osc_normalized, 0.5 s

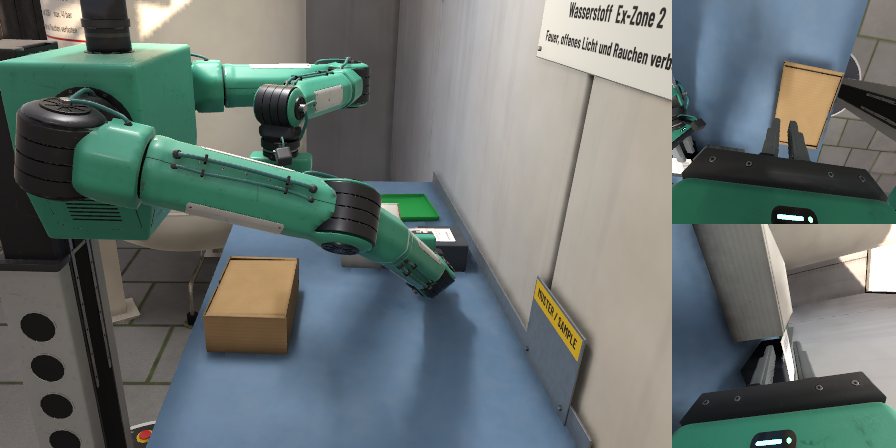R 633 234 83, -5 99 -12, 1 12 99, 27. L 340 -8 248, 0 -1 -100, -100 2 0, 12. Base. Camera 445 -949 647, 0 92 -40, 100 1 2

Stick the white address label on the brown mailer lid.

[-0.003, 0.271, -0.039, 0.074, 0.005, 0.000, 0.50, -0.001, 0.002, 0.000, 0.000, 0.000, 0.000, 0.77, 0.000, 0.000, 0.000]
